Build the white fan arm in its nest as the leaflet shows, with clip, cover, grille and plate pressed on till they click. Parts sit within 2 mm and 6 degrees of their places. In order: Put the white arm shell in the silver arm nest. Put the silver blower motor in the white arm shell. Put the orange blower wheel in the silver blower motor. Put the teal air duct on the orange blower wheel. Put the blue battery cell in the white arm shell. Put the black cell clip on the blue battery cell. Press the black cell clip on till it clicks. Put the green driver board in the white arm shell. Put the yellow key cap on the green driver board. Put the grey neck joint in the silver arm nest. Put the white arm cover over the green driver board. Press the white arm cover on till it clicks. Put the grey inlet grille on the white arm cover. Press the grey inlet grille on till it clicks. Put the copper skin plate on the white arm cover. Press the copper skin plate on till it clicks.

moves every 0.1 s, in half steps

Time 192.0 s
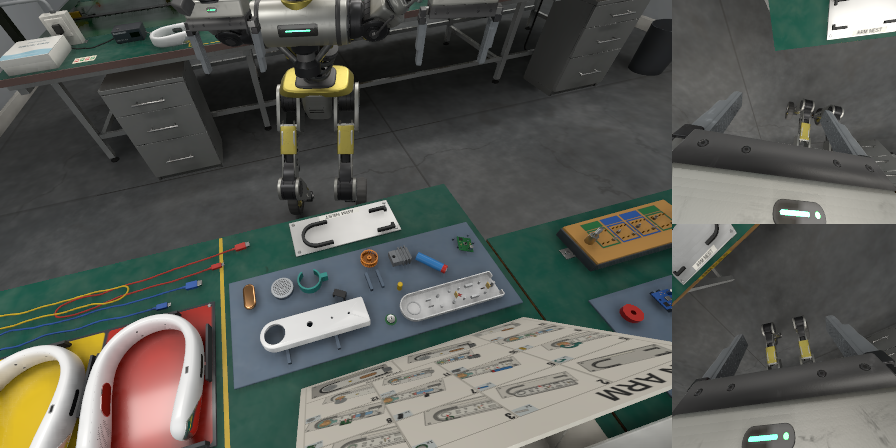C550 R443571419500600500400500507110e398529474 L553571413500600500400500507110e570534481

hold
B504500505
B511500516
B517500525
L502502498 B516500523
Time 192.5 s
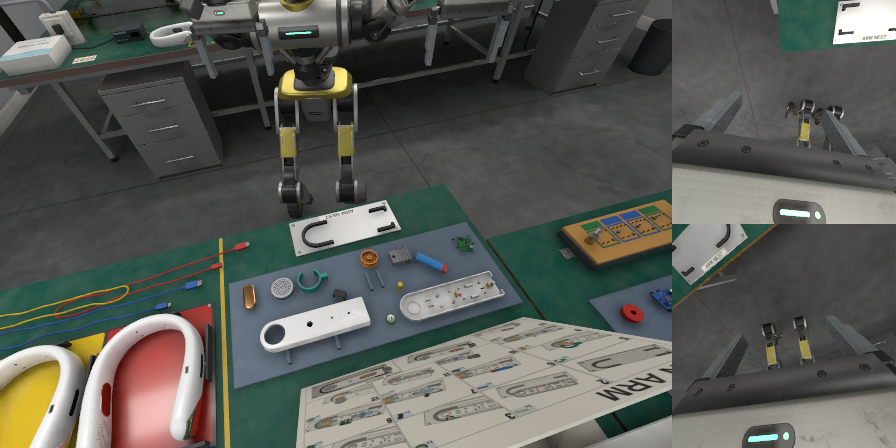C550 R448571413500600500400500502110e400529467 L558571413500600500400500502110e571534481

L500500500 B509500511
B510500502
B520500499
B535500499
B547500500
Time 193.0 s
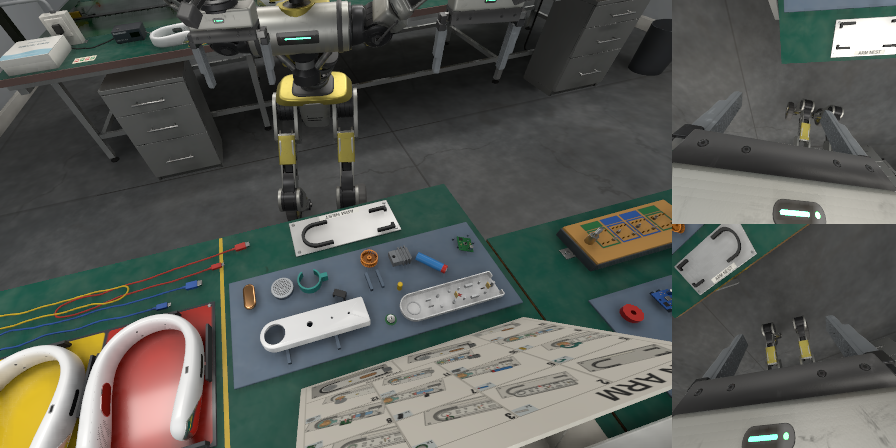C550 R449571403500600500400500501110e401529455 L559571405500600500400500501110e572534473

B555500500
B560500500
B562500501
B560501501
B555500500
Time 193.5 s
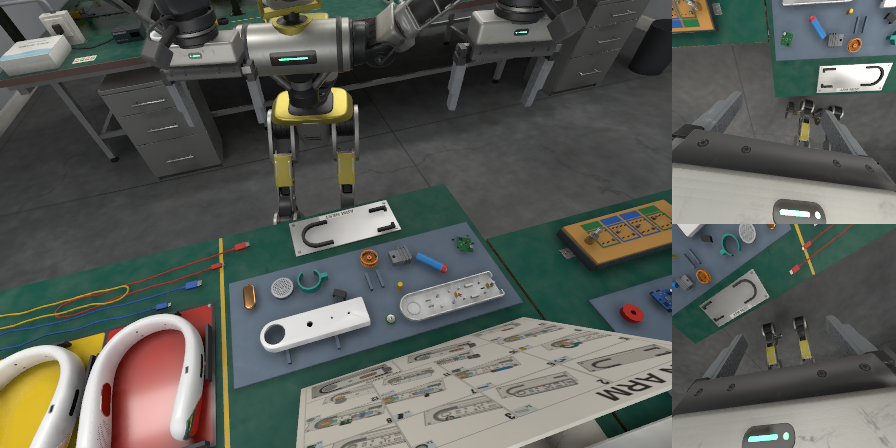C550 R449571371500600500400500501110e401529423 L559571372500600500400500501110e572534441

B547500500
B537500500
B524500500
B511500501
B507500508
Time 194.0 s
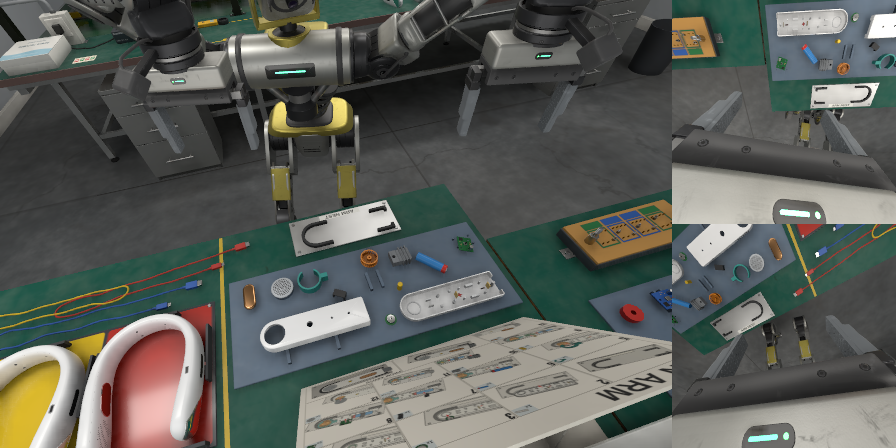C550 R449571353500600500400500501110e401529405 L559571355500600500400500501110e572534423

B514500523
L502502498 B527501541
R503502496 B538502554
L504502501 B544502561
R502500498 B544502561
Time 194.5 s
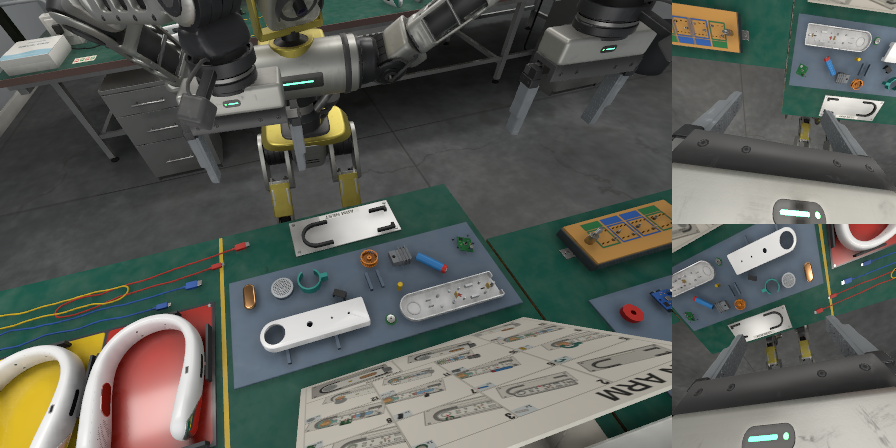C550 R472571334500600500401500483110e413529380 L580571356500600500401500483110e578534425

B538502555
L500500500 B529502542
B516501524
R498500502 L496498499
R495498503
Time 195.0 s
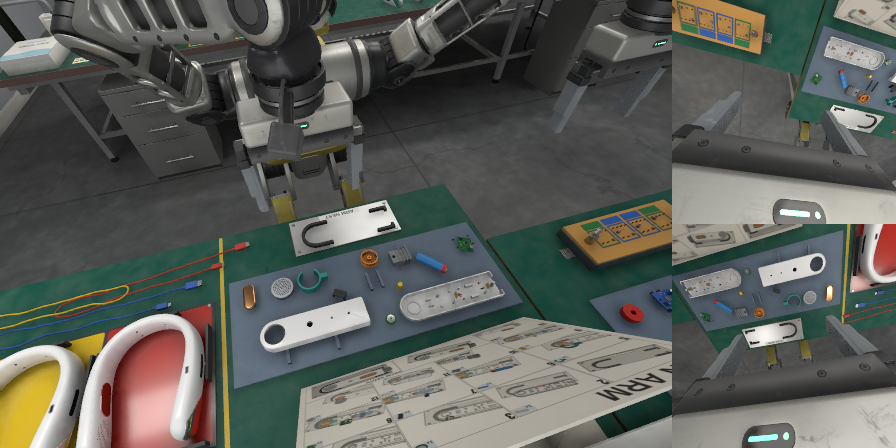C550 R487571325500600500404500472110e426529361 L591571357500600500404500473110e584534427

L498498500
hold
R500502498
hold
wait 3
L502498502
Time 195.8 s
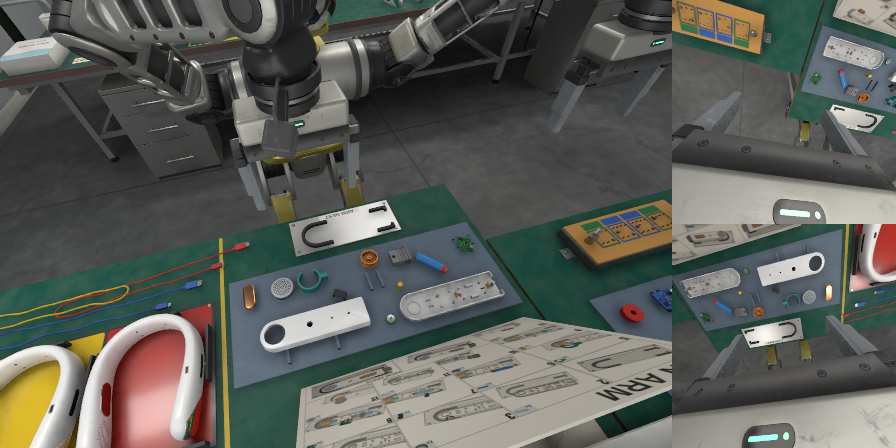C550 R486571325500600500404500473110e425529361 L591571357500600500404500473110e584534427

L505496507500498500500
L511494512498494500500
L514494516498492500500
L518492519498490498500e501494520
L519488523496488497500e498492526
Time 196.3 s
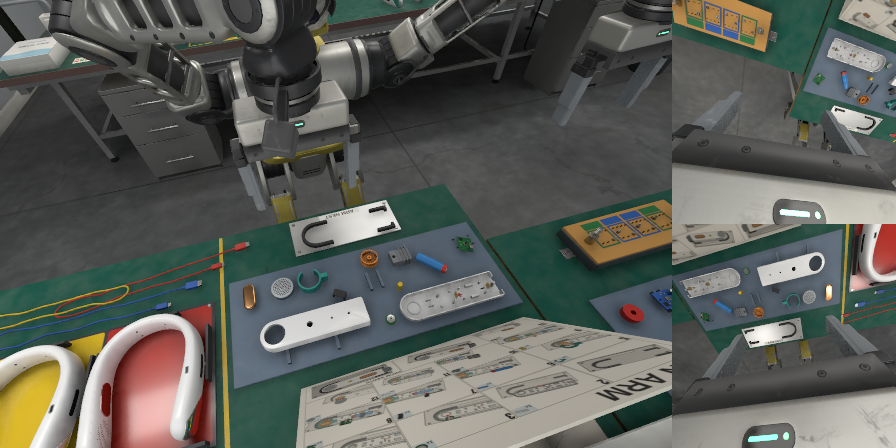C550 R486571325500600500404500473110e425529361 L594569361501600499405500467110e585534430

L522486529496488499500e502496531
L525488536496486501500e505498535
L527490540496484501500e505498539
L528490542496482499500e506502541
L530490547496480501500e506504545
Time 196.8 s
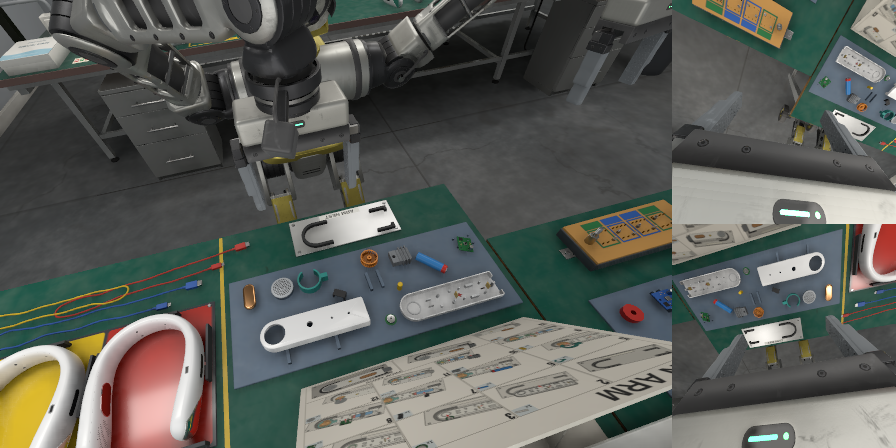C550 R486571325500600500404500473110e425529361 L601566371501600495411499454110e586534441

L529494551495480503500e505506549
L529498552495480505500e505510551
L527500554495478505500e507514551
L525504554495478507500e509520554
L523512554493478509500e509524554
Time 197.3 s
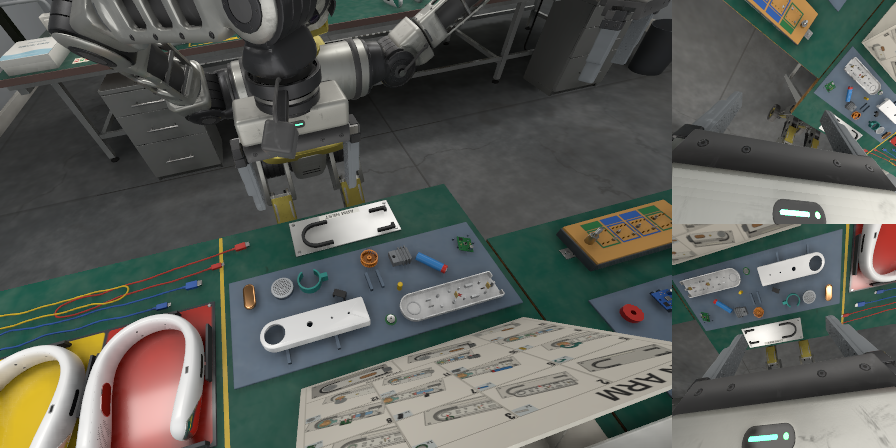C550 R486571325500600500404500473110e425529361 L608566385498599489422491438110e587537455

L521518553494478511500e507528553
L515522551494480513500e507532549
L510526544494482513500e510538546
L505530539494484515500e510542542
L501534535496486518500e511544536
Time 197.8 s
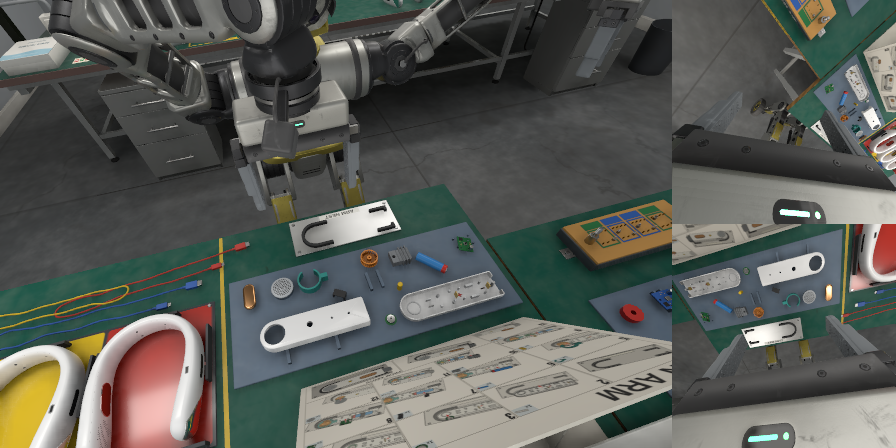C550 R486571325500600500404500473110e425529361 L612572398488597481437478426110e590547468

L496540526496488518500
L492544517496490518500
L488546511496494516500e514554518
L485548504498498516500e514556512
L481552493498504516500e516556504
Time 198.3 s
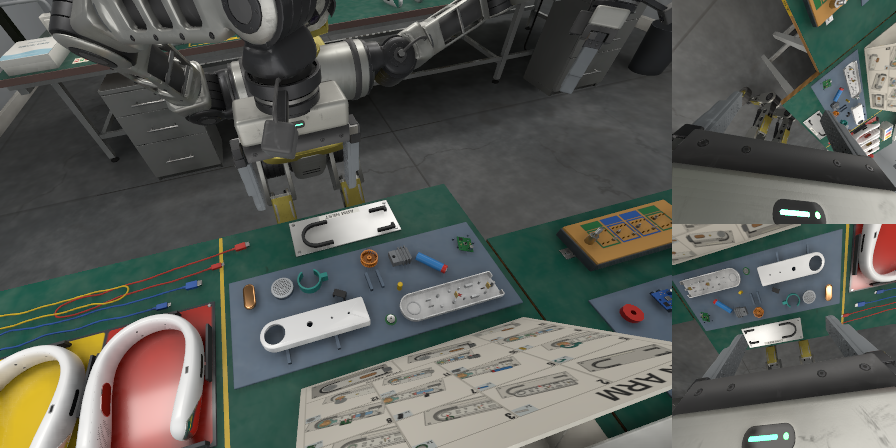C550 R486571325500600500404500473110e425529361 L609584402474593475447465423110e593561475

L476554485498508514500e517554494
L471552478501510510500e518552484
L467550473501514508500e517546480
L464546469499518506500e518542472
L461540464500520502500e516536470
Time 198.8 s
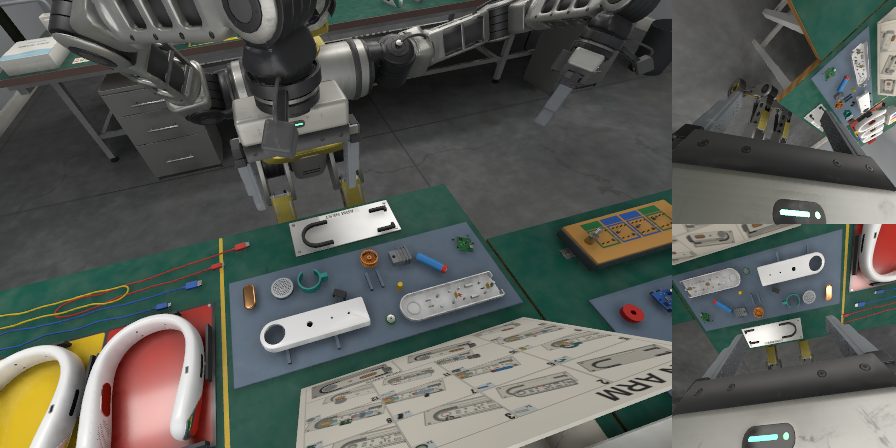C550 R486571325500600500404500473110e425529361 L601598396463590478443459429110e598575471

L457532462500520500500e517528464
L455528461500520498500e515522462
L455522461501522496500e512516459
L456518466501522494500
L458514468501522492500
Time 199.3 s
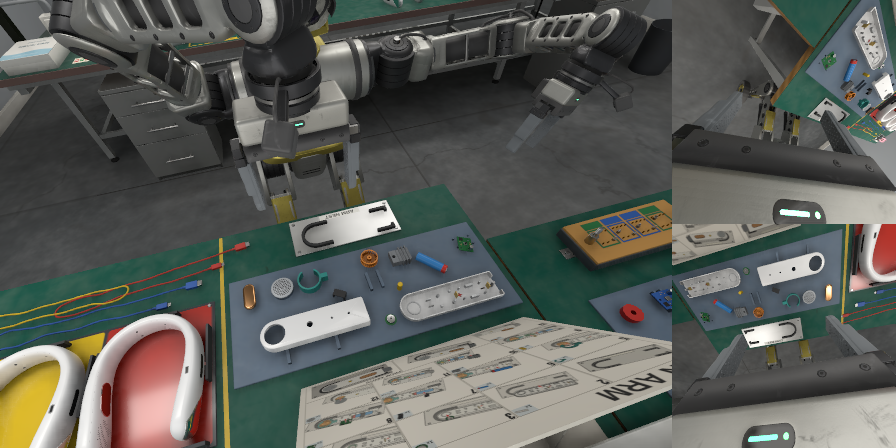C550 R486571325500600500404500473110e425529361 L589606385462591487428461442110e602580460

Re498500500 L460510470501522490500e507496461
L461506474500520488500e505488462
L461502474500522484500e501482462
L467502479502520482500e501478466
L474500484502516484500e500476472
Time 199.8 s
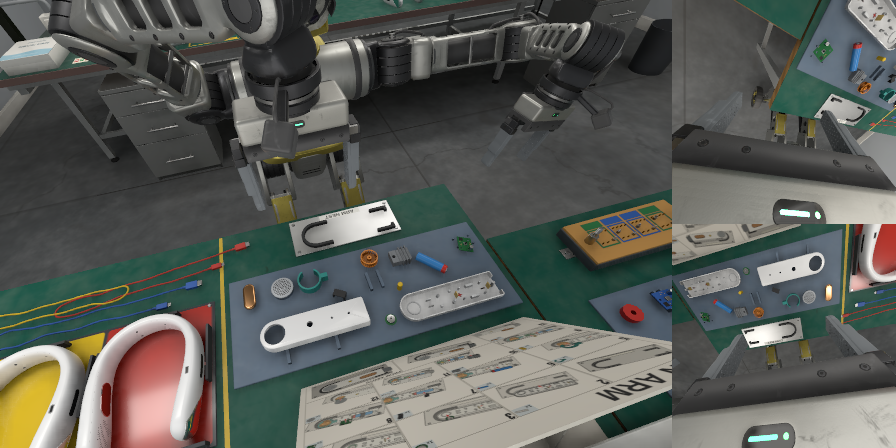C550 R486571325500600500404500473110e425529361 L579607379471596495414472457110e603577450

L478498487500514484500e499476476
L481498489500514484500e499478480
L487496492500512486500e497476479
L491496495502510486500e496474483
L492496497502510486500e496476485
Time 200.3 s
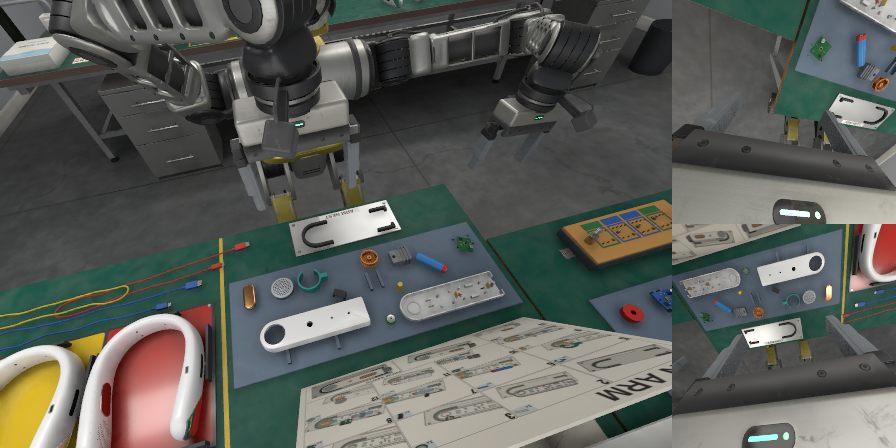C550 R486571325500600500404500473110e425529361 L575606376485599498407486467110e603571444

L494496497500508486500e495476489
L496496497500506488500
L498496500501504490500
L500496500501504490500e497484495
L500496500501504492500
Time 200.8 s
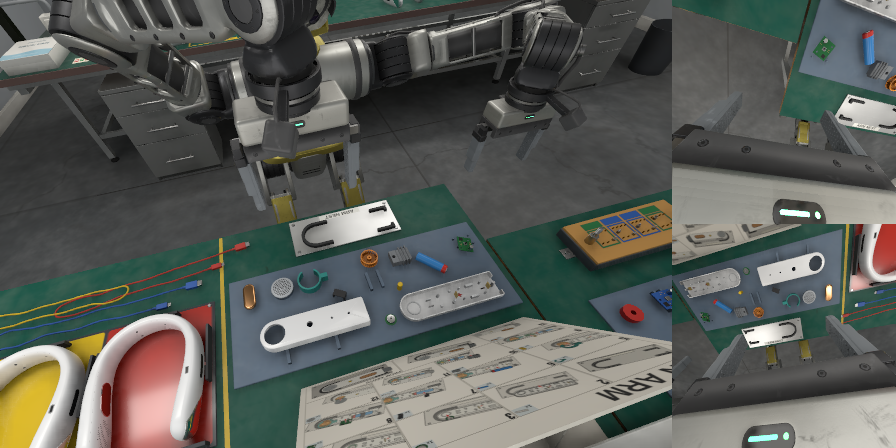C550 R486571325500600500404500473110e425529361 L574605375497600500404497473110e602566441

L500496500501502494500
L500500500501502496500
L500500500e498492502
hold
hold
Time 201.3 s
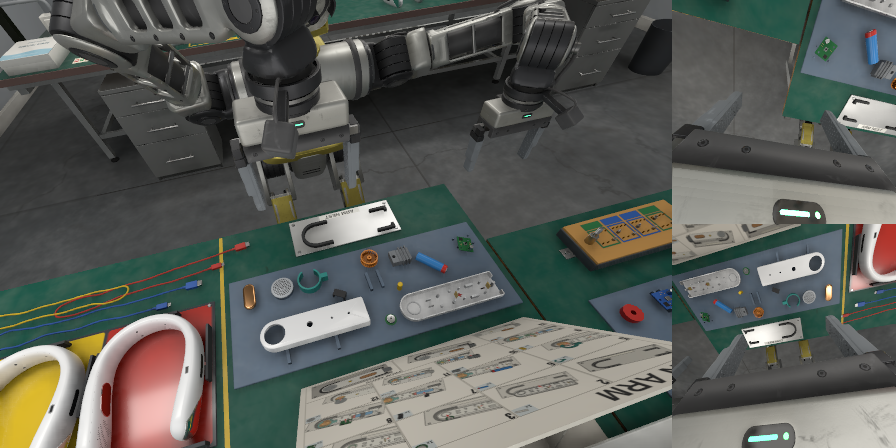C550 R486571325500600500404500473110e425529361 L574605375500600500403500474110e601564441

hold
R485506504500504500500
R466512509500510500500
R443520514500516500500
R427526520500522500500e419492517 L498500498
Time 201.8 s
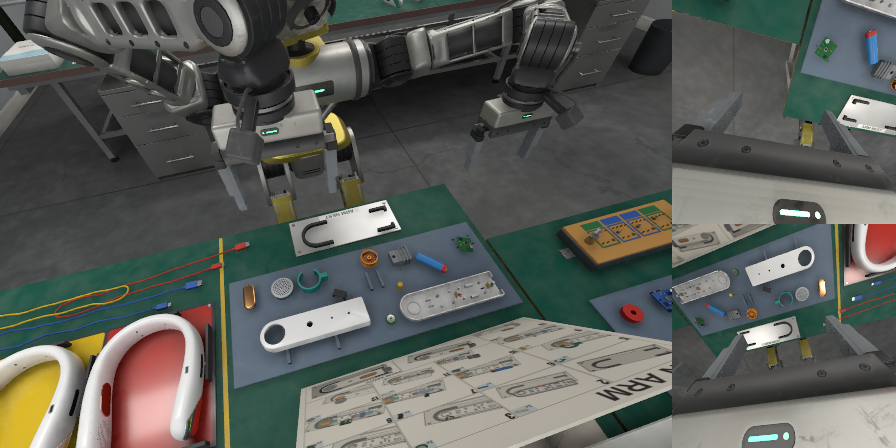C550 R477574327500600500402500482110e417528362 L574605375500600500403500474110e601564441

R414530524500526500500e410496524 L494504487500510500500
R408534526500528500500 L486510472500524500493
R406536523502528500500e403526517 L475518450500542500500
R406534523502526500500e403536515 L467522433500556498494
R408532526500526500500e405548515 L460526422500564498500
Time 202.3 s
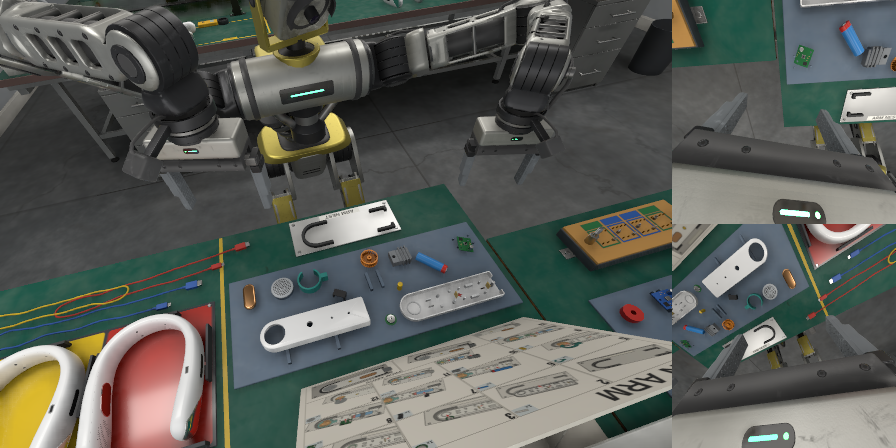C550 R452583334501600500400501507110e391532367 L568609363500600501400500509097e599560430

R408532526500528502500e408554520 L457528415498568500495
R406534525502528502500e412564522 L458528413498570502500
R408534524502528500500 L458528413498570500494
R414532522500526500500e427570532 L458530413498570500500
R422528522500522502500e437572530 L458530413500572500495
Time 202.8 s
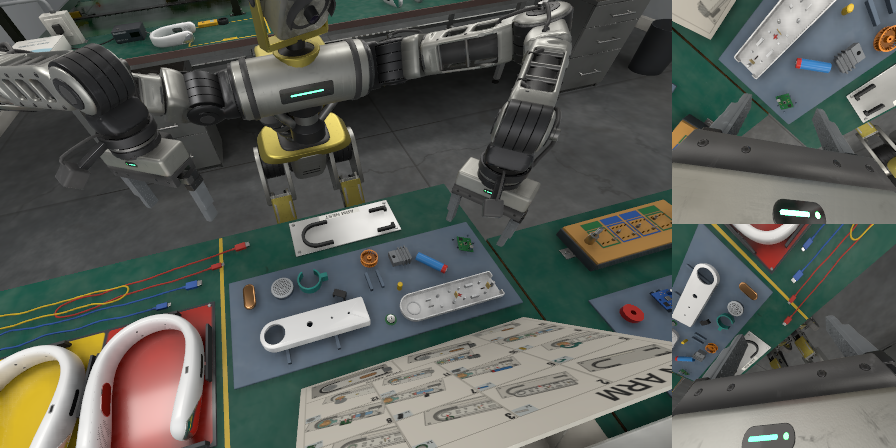C550 R427592340501600499405501532110e367550374 L557617340500600500427500569081e589558407

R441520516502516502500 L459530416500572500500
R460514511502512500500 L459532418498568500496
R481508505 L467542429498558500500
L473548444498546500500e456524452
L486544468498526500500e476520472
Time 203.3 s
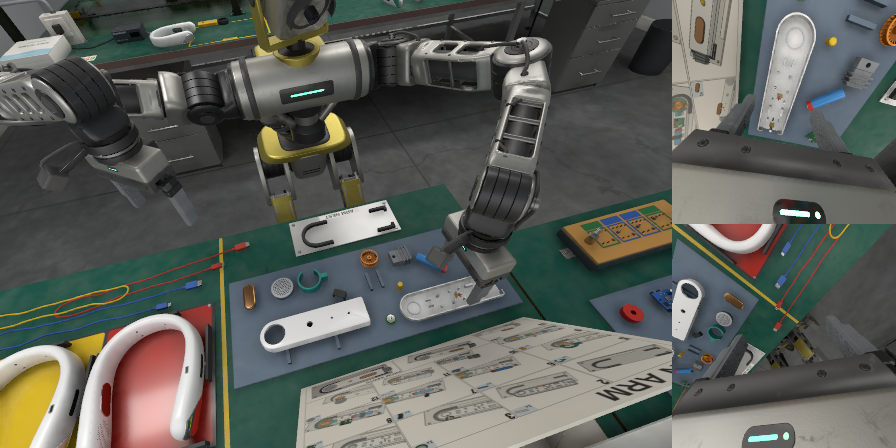C550 R420595342500600500408500539110e360559378 L548628321500600500473500596077e576565388

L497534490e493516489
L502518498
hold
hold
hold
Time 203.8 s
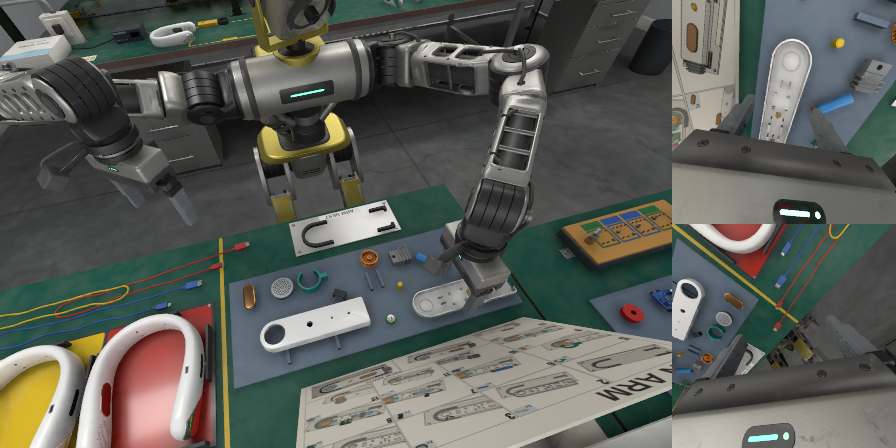C550 R420595342500600500408500539110e360559378 L548631320500600500474500596077e575567387

hold
L500500500
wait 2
L514508502500500500496
L525518506
L533528507500500500496
L531532506500500500495
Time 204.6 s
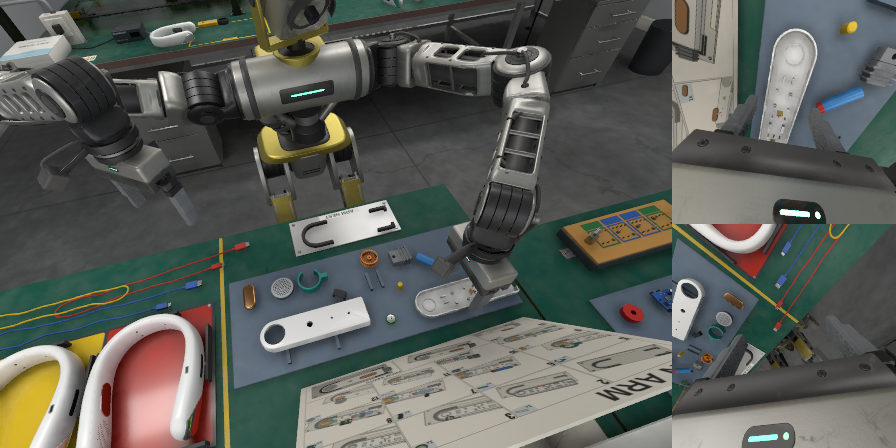C550 R420595342500600500408500539110e361559378 L552635321500600500474501596071e577569388

L522532503
L508526501
L502514500
L500504500
hold
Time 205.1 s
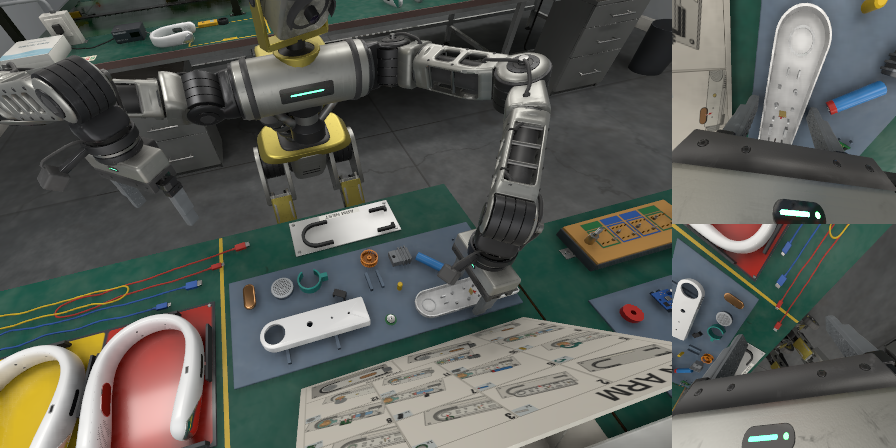C550 R420595342500600500408500539110e360559378 L555640322500600500474500596068e579572389

L500500500500500500496
hold
L500500500500500500496
hold
L500500500502500500496
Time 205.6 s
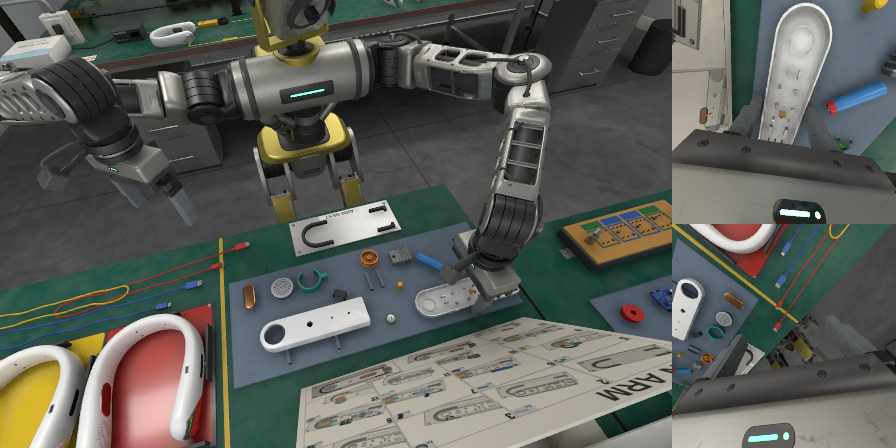C550 R420595342500600500408500539110e360559378 L555640322500600500474500596056e579572389

hold
L498500500500500500496
hold
L500500500500500500496
hold
L500500500500500500496
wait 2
L500484500
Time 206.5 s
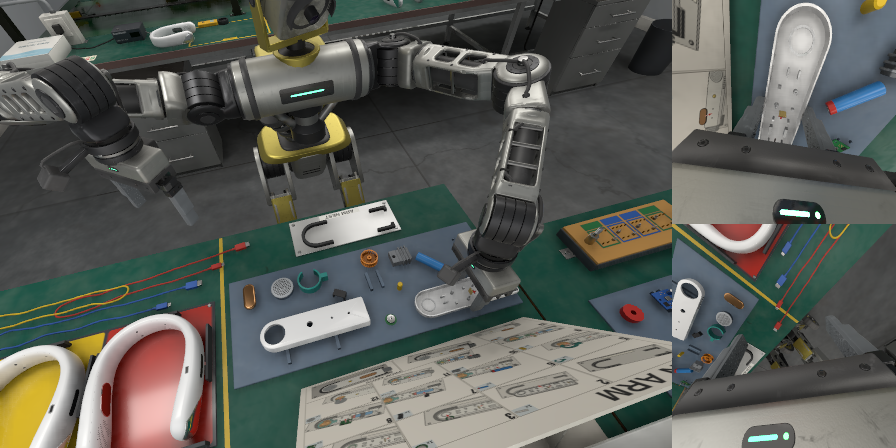C550 R420595342500600500408500539110e360559378 L555640322500600500474500596053e578572388

L497468504
L477464519
L452470538e508470515
L434480551e508472515
L427490561e506478513
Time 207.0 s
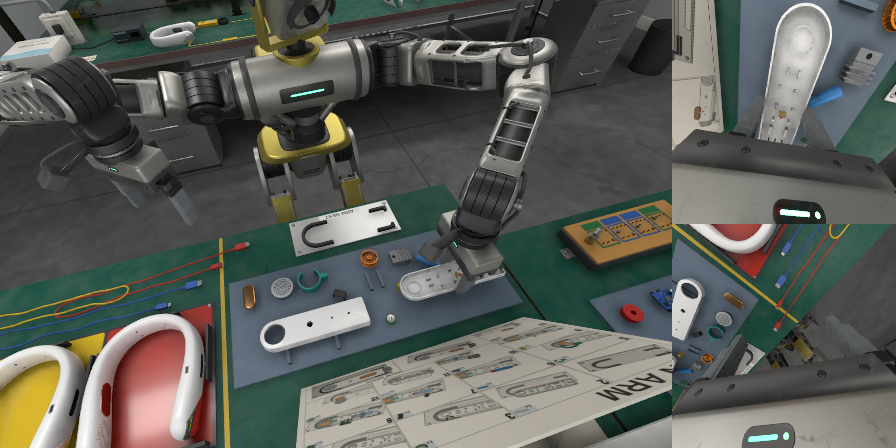C550 R420595342500600500408500539110e361559378 L546633329501600500474500596053e580566391

R500500500 L425498562e503484508
L425500562e496484501
L423500562
L423500562
L423500562
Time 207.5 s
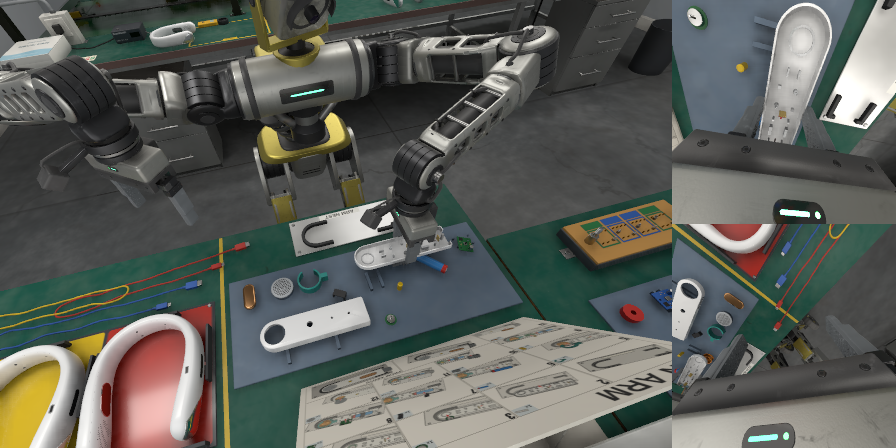C550 R420595342500600500408500539110e360559378 L525632346501600500474500596053e578562391

L423500562
L425500562e472484482
L425502560e465480479
L430506557
L439510550
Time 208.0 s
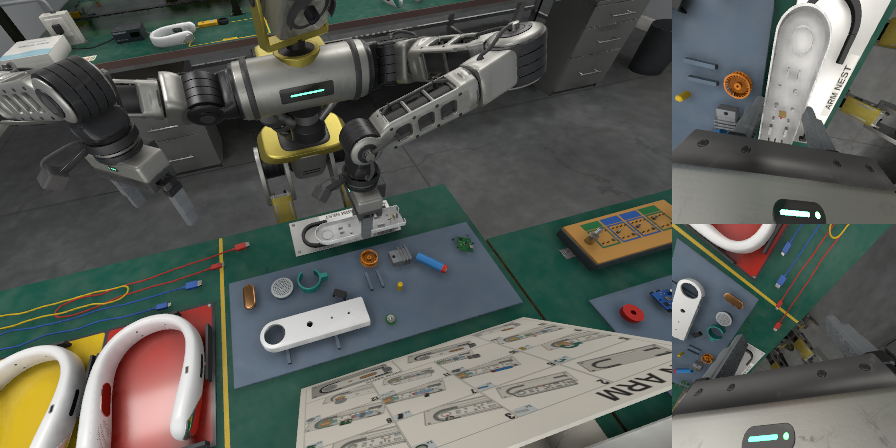C550 R420595342500600500408500539110e360559378 L504633362501600500474500596053e569558385

L461516531
L482522514
L495516503
hold
hold
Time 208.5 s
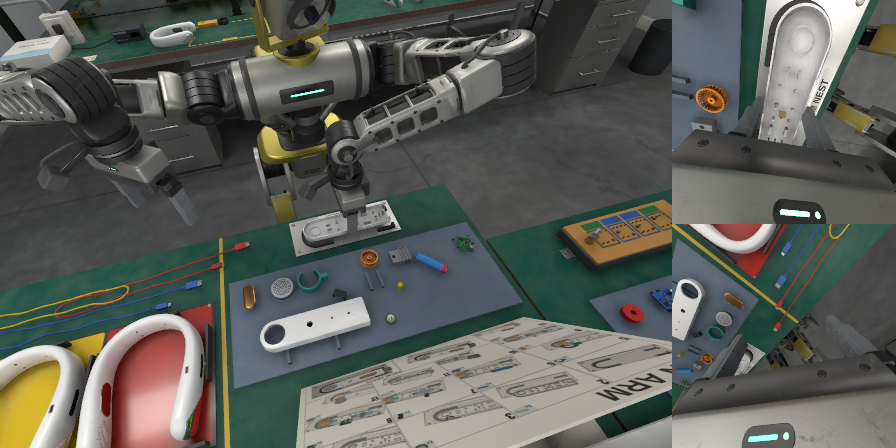C550 R420595342500600500408500539110e361559378 L499637366500600500474500596053e565560382

hold
hold
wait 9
L500500500490502499500
L500500498482502498500
L500504498486500498500
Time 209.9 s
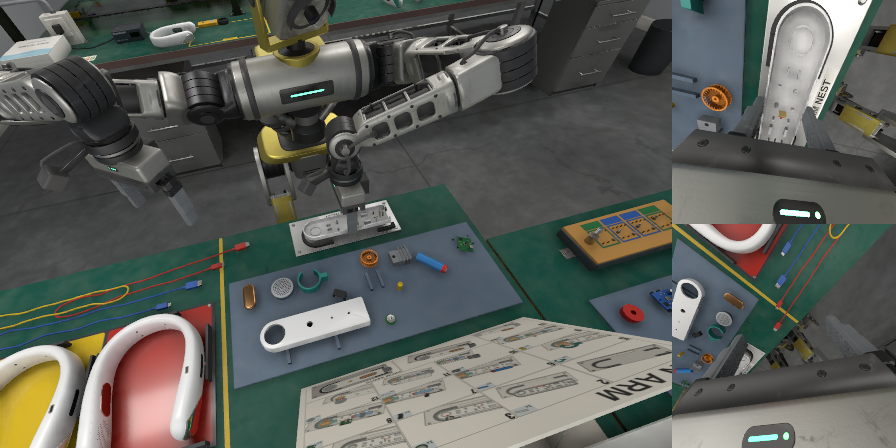C550 R420595342500600500408500539110e360559378 L499637366502600492474508596053e565558383

L500510500
hold
hold
L502500502
L503500505
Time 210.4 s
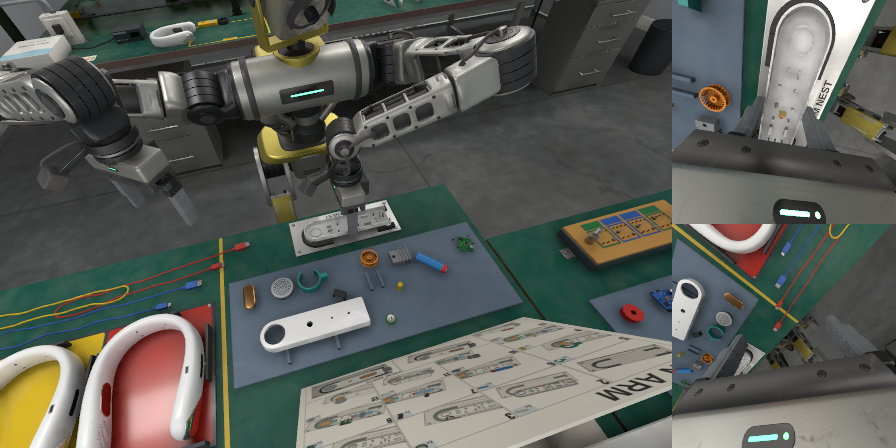C550 R420595342500600500408500539110e360559378 L499638366502600491474509596053e565558383

L501502504504500501500
L502504502508500501500
L500506502512500502500
L500508502512500502500
L500512500508500501500
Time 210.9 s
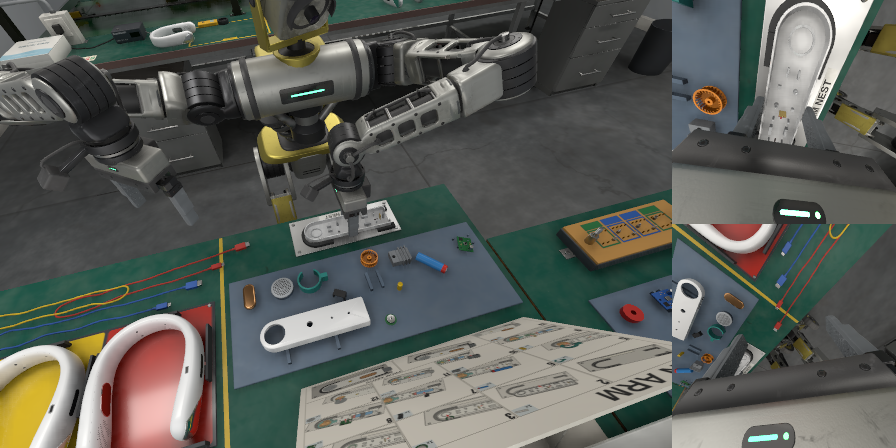C550 R420595342500600500408500539110e360559378 L499639366499600499474501597053e566561382

L500512500
hold
L500508500500500498500
hold
hold
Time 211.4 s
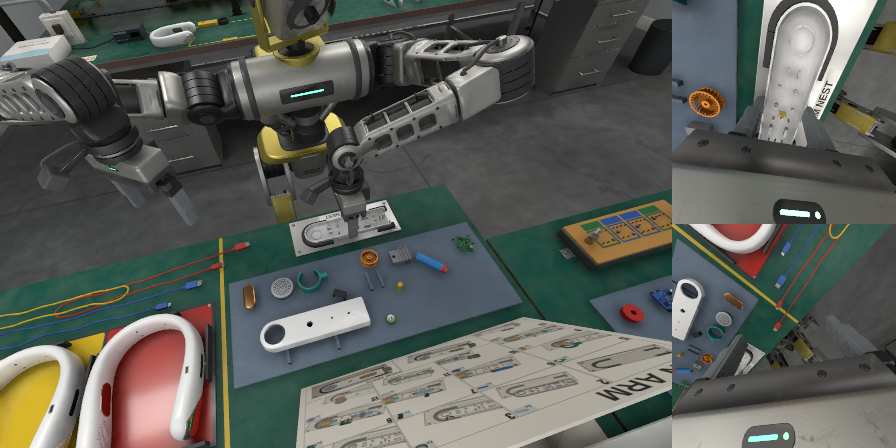C550 R420595342500600500408500539110e360559378 L499640366501600500474500597053e565562382

L500502500500500502511
hold
hold
hold
L498496500
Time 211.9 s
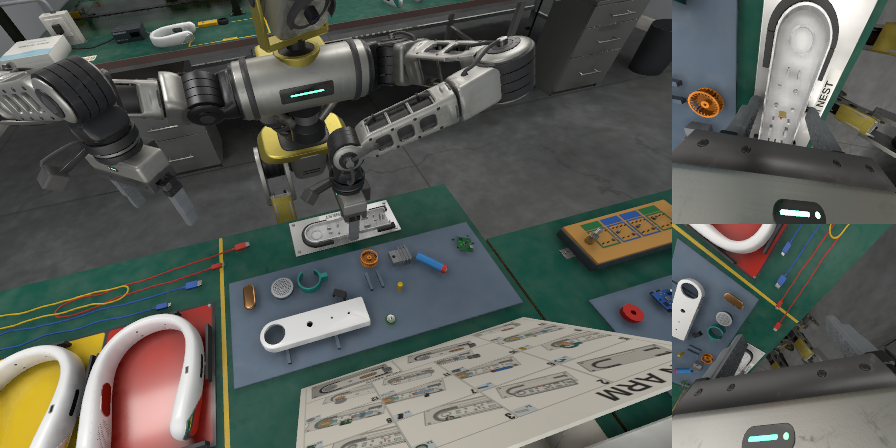C550 R420595342500600500408500539110e360559378 L499640366500600500474500597064e566562382

L500484500e499486504
L501468496e501478508
L507456477500500500497e505480511
L515454454500500500496e507486511
L522468430500500500497e504500503
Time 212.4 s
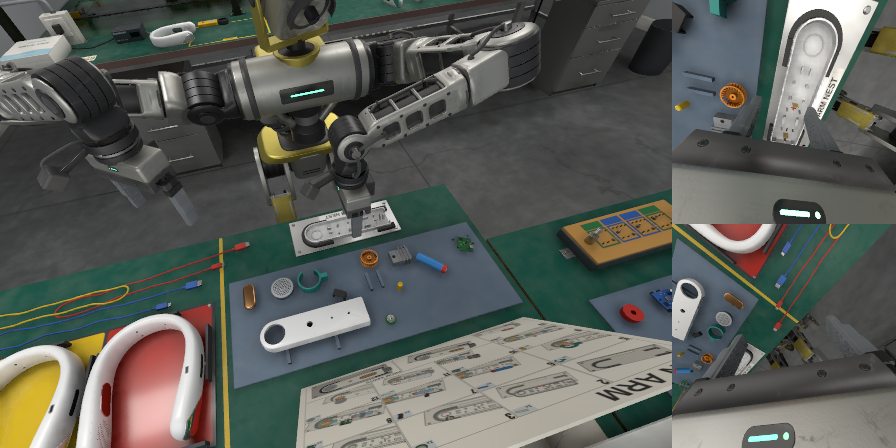C550 R420595342500600500408500539110e360559378 L501631359500600500474500597058e567558384

L526486415500500500496e497512494
L529496407500500500495e491514489
L529500405e486516486
L529500405500500500496e480518483
L529502405
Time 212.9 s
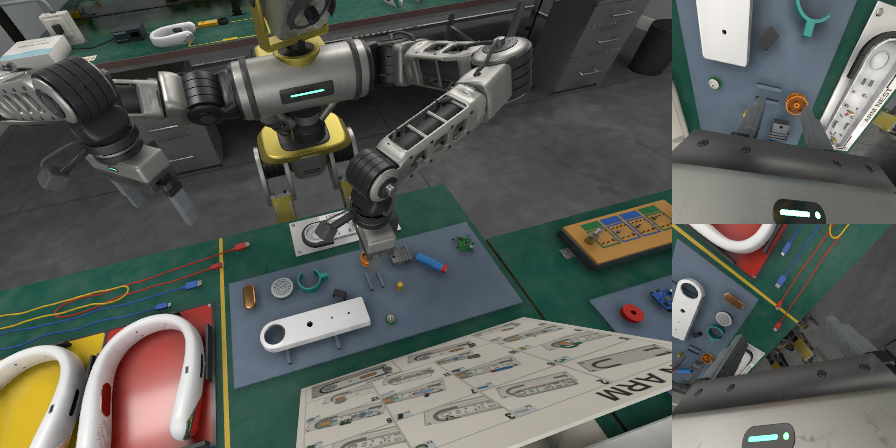C550 R420595342500600500408500539110e360559378 L509630334499600501474499597049e564562381

L529500405498500498496
L527502407
L526506413498500500497
L523512422
L513520451e466516485
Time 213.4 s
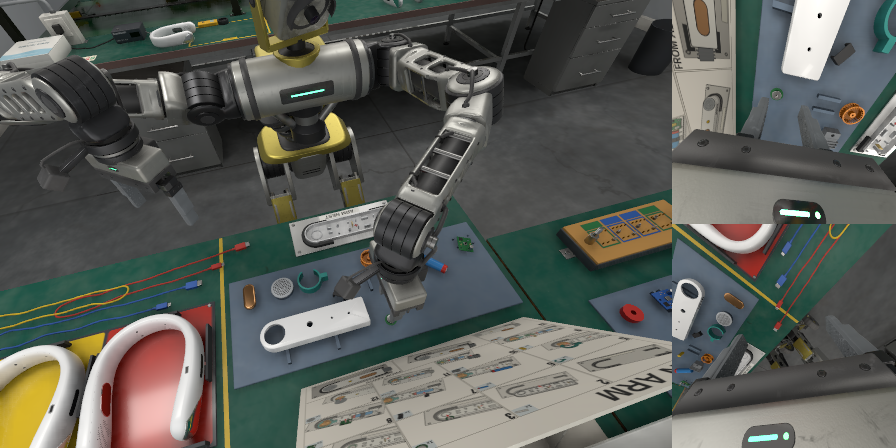C550 R420595342500600500408500539110e360559378 L517631311500600501474499597042e553569374

L505526480e483510492
L501516494
L500506498
hold
hold
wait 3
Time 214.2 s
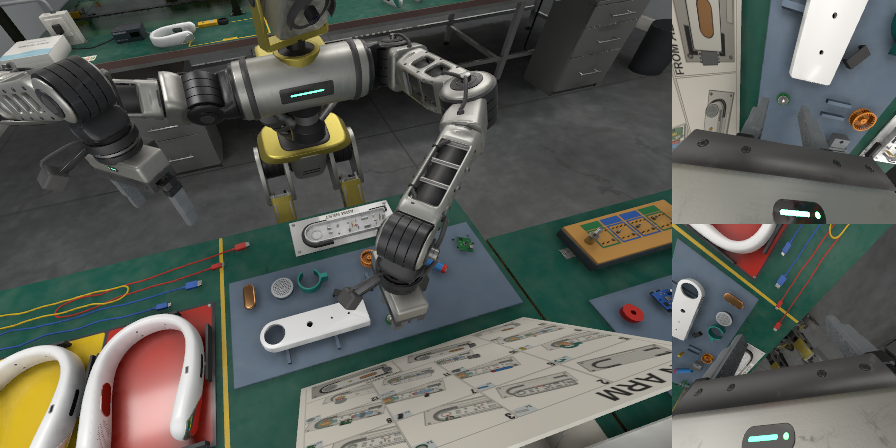C550 R420595342500600500408500539110e360559378 L517634310500600500474500597042e551571373

L500514500500500500486
L500528498
L500532498
L500524500
L500514500
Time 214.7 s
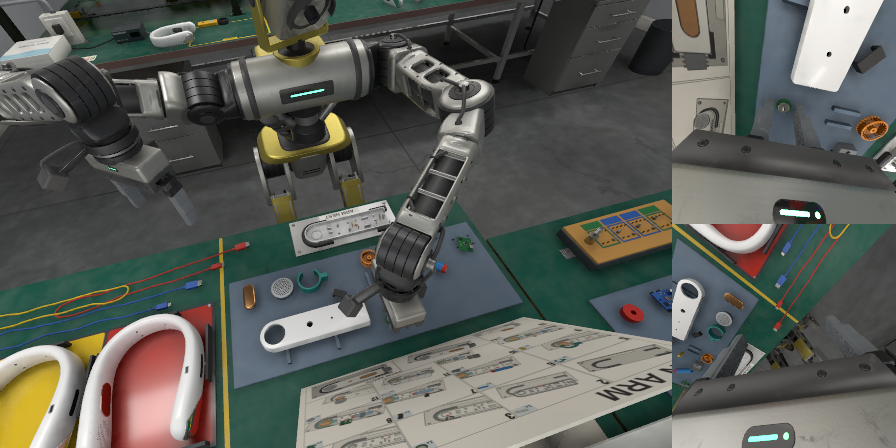C550 R420595342500600500408500539110e360559378 L517640310500600500474500597028e551574373

hold
hold
L500500500500500500472
hold
hold
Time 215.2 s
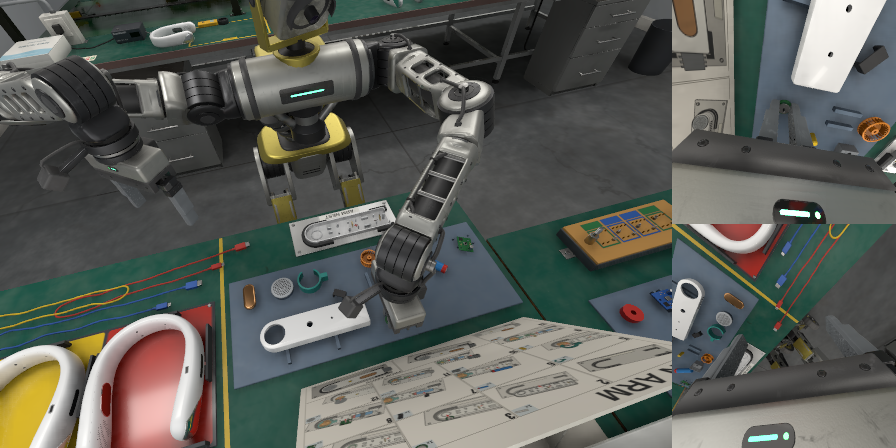C550 R420595342500600500408500539110e360559378 L517641310500600500474500597014e551574373

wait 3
L500484500
L497468504
L482460526
L463466551
L452478570e522462515
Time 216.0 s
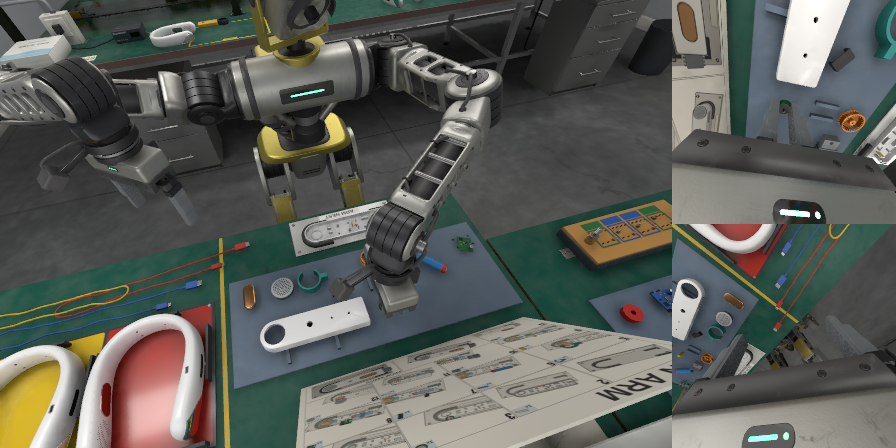C550 R420595342500600500408500539110e360559378 L513634315500600499474501597014e554569374

L445492579
L442498583
L440500583
L442500583e494480503
L442500583e486480500
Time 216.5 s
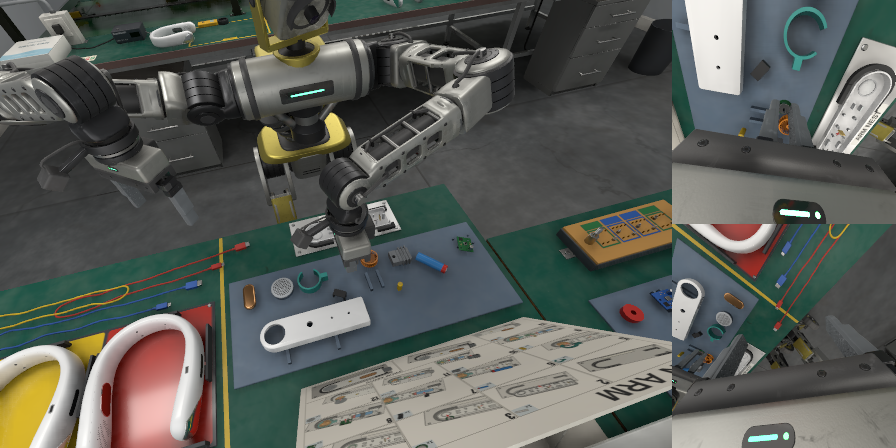C550 R420595342500600500408500539110e360559378 L497632337500600499474501597014e556563377

L442500583e480482497
L442502583e474482496
L445504577
L450508568
L468516544
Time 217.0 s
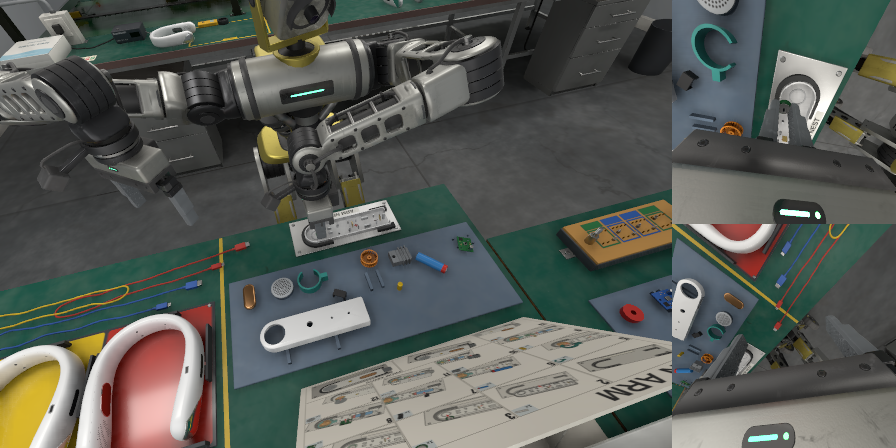C550 R420595342500600500408500539110e360559378 L482633358500600500474500597014e549559376

L485522520
L495516505
hold
hold
hold
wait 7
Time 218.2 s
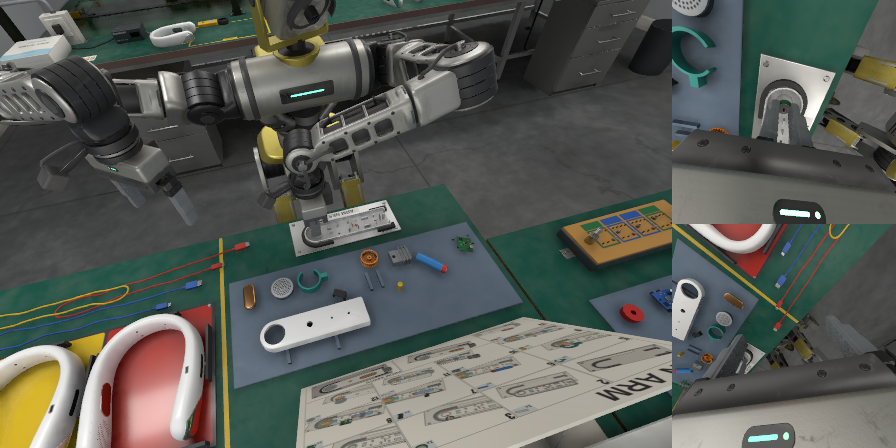C550 R420595342500600500408500539110e360559378 L480636361500600500474500597014e548560375

L502510502504500486500
L502518502506500475500
L500516500505500480500
L500510500
L500506500
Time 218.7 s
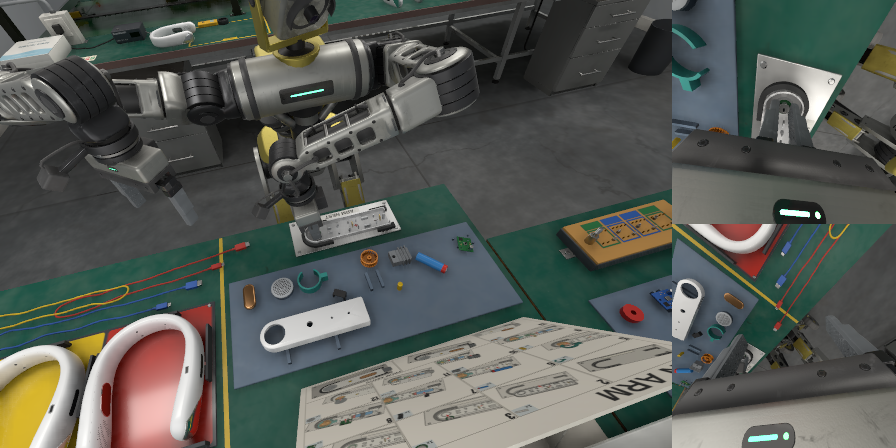C550 R420595342500600500408500539110e360559378 L480640361512599503474500597014e540561373

L496502499500500502500
L496500497497500508500
L498502500496500514500
L500504500496500516500
L500506500498500516500
